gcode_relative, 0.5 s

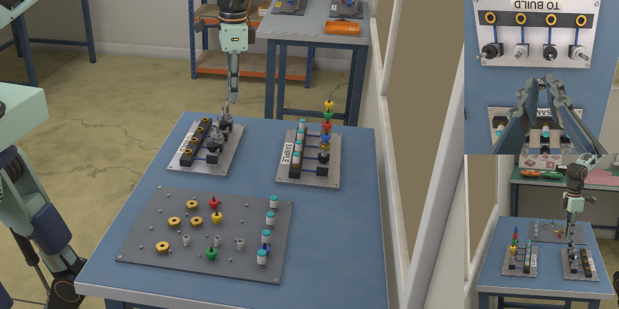R 493 379 150, 0 1 -100, -40 91 0, 14. Base. Camera 863 -750 673, -27 82 -51, 95 31 0

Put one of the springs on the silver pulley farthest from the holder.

G91 G1 X-35.5 Y66.1 Z-9.1 A0.1 B0.0 C-15.3 S9.5
